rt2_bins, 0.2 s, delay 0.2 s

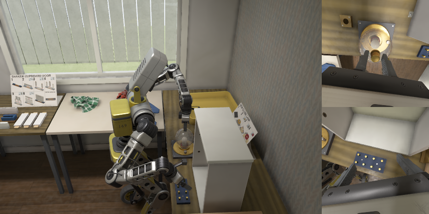R 187 -437 161, 55 15 -82, 26 -97 0, 110. L 329 -51 192, 0 0 -100, -35 -93 0, 35. Base. Camera -136 -1310 1231, 20 81 -55, 97 -24 -1

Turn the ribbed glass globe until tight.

0 128 128 128 128 128 128 0 128 128 128 128 128 207 174 128 128 128
